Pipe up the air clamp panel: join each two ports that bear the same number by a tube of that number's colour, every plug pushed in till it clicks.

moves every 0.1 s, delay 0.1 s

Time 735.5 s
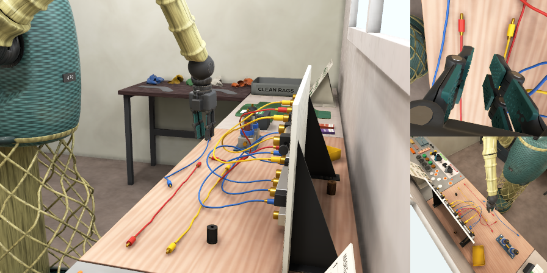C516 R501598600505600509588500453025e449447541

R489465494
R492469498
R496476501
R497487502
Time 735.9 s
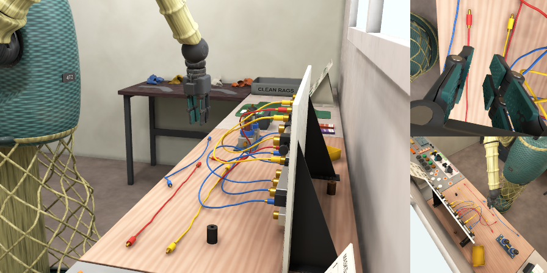C516 R497584598505599509588499453025e441437536

hold
hold
hold
hold
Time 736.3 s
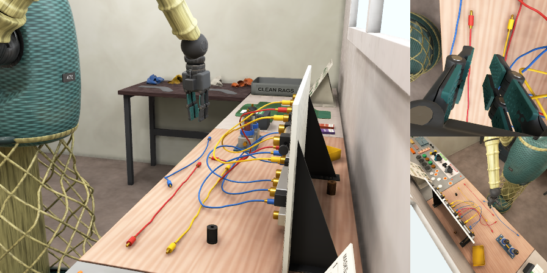C516 R496582599505600509588500453025e439435535

R500500500
R501502504501497499500
R503506512503492498500e508512491
R504508517505488498500e512518484
R503508517507485498500e513520481
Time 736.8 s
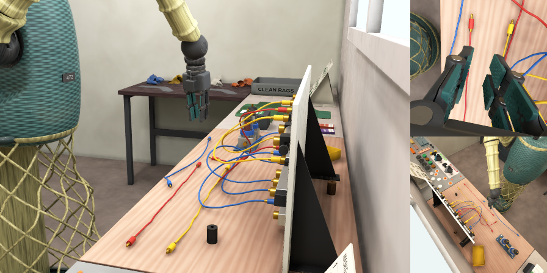C516 R497583600505599510590499456025e441438533

R503507517508484498500e513522477
R503507517508484498500e514527474
R503508516507484498500e515531473
R504508516507484499500e516535472
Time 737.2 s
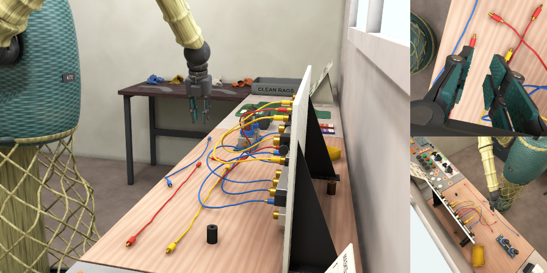C516 R498586608505598521597500478025e447448524

R504508516508483499500e516539473
R504508516508484500500
R504508516508484501500
R505508515508484501500
